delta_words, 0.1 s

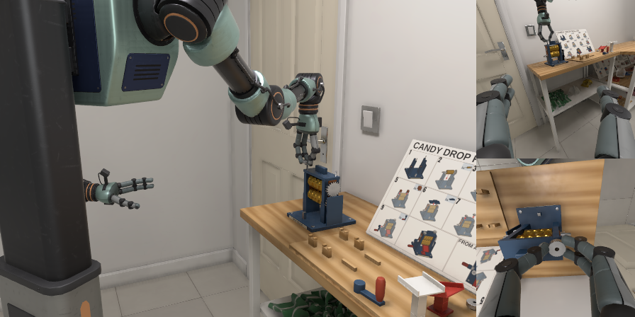R 212 303 1240, 0 100 0, -37 0 93, 18, tips 0 -18 145, 12 17 146, -12 18 146. L -315 408 1244, 100 2 -9, -10 19 -98, 126, tips 0 75 145, 12 -74 147, -12 -74 147. Base. Camera 1339, 0 23 97, 100 2 0

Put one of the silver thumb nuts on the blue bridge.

R down 5 close 15t500516493i500489496m500486495 B500500500
